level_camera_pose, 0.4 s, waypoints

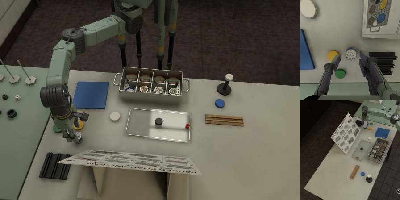R -306 859 442, 0 100 0, -10 0 -99, 54. Base. Camera 933, 0 82 57, 100 0 0
R424715361500600500490500401054 B500500500

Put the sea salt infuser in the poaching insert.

R423721360
